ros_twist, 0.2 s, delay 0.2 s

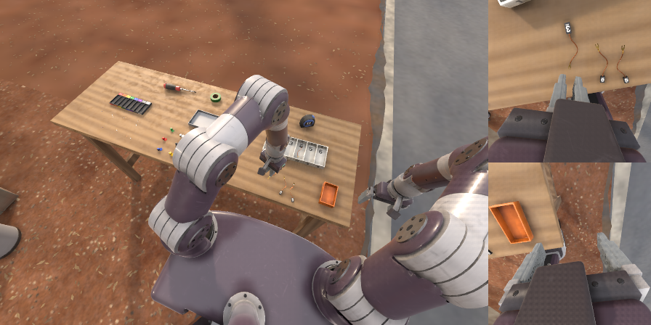R 405 -343 117, 0 0 -100, 0 -100 0, 94. L 422 64 73, -1 0 -100, -40 -91 0, 15. Camera 6 22 839, 47 18 -86, 36 -93 0

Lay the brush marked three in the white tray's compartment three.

right_twist: {linear: {x: 0.000, y: 0.000, z: 0.000}, angular: {x: 0.00, y: 0.00, z: 0.00}}
right_gripper: {position: 0.094}
left_twist: {linear: {x: 0.002, y: 0.000, z: -0.128}, angular: {x: 0.00, y: 0.00, z: 0.14}}
left_gripper: {position: 0.015}
